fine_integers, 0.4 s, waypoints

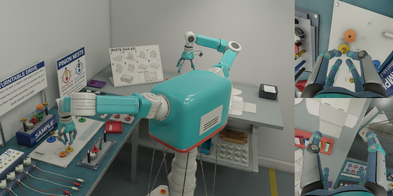R 340 -375 243, 1 1 -100, 0 100 1, 126, tips 0 -73 123, 72 0 123, 0 72 123, -72 0 123. L 368 519 57, -1 0 -100, 6 100 0, 19, tips 0 16 123, 16 0 123, 0 -16 123, -16 0 123. Base. Camera -705 1066 925, 62 -64 -46, -70 -71 5
34036,-37462,24329,8,31340,219,12610,0,-7256,12322,7237,0,12328,0,7238,12328,-7237,0,12328,36847,51877,5689,-981,-31344,-57,1870,0,1608,12294,1595,0,12269,0,-1602,12281,-1592,0,12275,0,0,0

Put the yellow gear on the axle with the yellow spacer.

34029,-37454,24330,4,31343,220,12610,0,-7253,12323,7235,0,12329,0,7235,12329,-7235,0,12329,36771,51941,3762,-1111,-31441,39,1906,0,1412,12293,1450,0,12268,0,-1469,12288,-1520,0,12277,5,1,-2
